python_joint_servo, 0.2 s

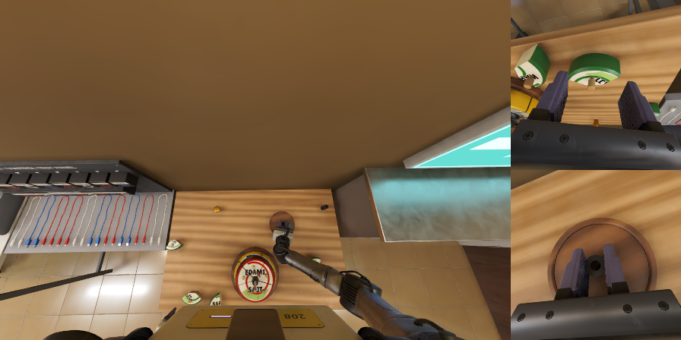R joints -1 18 -68 65 -60 -55 -61, 278 -150 900, 77 -15 -62, -18 -98 0, 22. L joints -58 39 -31 90 -64 -18 85, -113 325 962, 29 -12 -95, 38 92 0, 64. Torso joints 755. Base. Head 0 69. Camera 216 0 1878, 36 0 -93, 0 -100 0
right.servo_j([-0.024, 0.314, -1.182, 1.136, -1.044, -0.967, -1.060])
right.gripper.move(0.022)
left.servo_j([-1.010, 0.685, -0.549, 1.579, -1.115, -0.317, 1.478])
left.gripper.move(0.064)
torso.move(0.755)
base.move(0.000, 0.000, 0.000)
head.move(-0.001, 1.200)

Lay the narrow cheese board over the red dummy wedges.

right.servo_j([-0.057, 0.396, -1.165, 1.364, -0.967, -1.038, -1.204])
right.gripper.move(0.000)
head.move(-0.003, 1.200)
